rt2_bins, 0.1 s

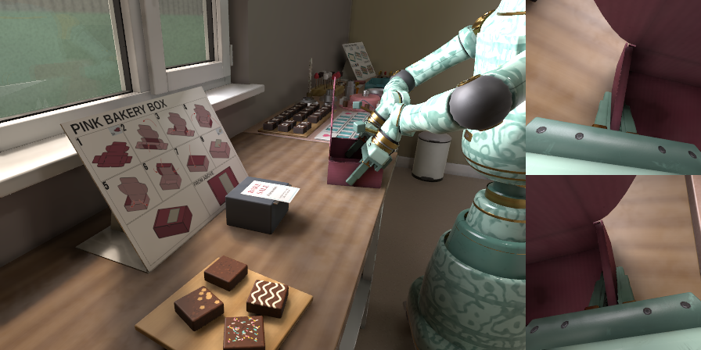R 481 -50 23, 59 0 -81, 1 -100 0, 12. L 478 169 22, 55 0 -84, 1 -100 0, 9. Base. Camera 532 1109 425, 19 -90 -39, -98 -20 0

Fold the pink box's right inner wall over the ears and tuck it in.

0 127 128 130 129 133 129 196 128 128 129 129 128 127 200 128 128 128
